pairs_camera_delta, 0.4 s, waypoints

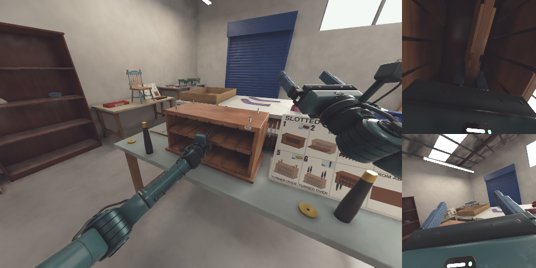R 274 -153 361, -6 -79 61, 100 -3 7, 110. L 33 13 694, 34 -40 85, 0 -91 -42, 18. Base. Head 2 25. Camera 445, 0 -91 -42

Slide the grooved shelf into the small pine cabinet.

R: position x=+0 y=+0 z=-1 rotation rx=+0.1 ry=+0.0 rz=+0.0 | L: position x=+0 y=-2 z=-2 grip=+24 | base forward=+0 left=+0 turn_left=+0.0 | head pan=+0.0 tilt=+0.1
